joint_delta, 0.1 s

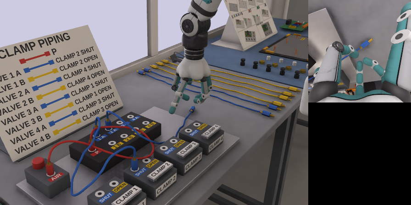R joints 2 44 109 0 27 157, 556 -16 53, 0 0 -100, -93 -36 0, 18, tips 0 -17 133, 113 -37 129, 10 14 133, -10 14 133, -113 -37 129. Torso joints 802. Base. Camera -2 843 558, 57 -69 -45, -77 -64 -1

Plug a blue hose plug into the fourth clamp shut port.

R499515493497492511501t500500500i500500500m500500500r500499501l500500500 B500500500
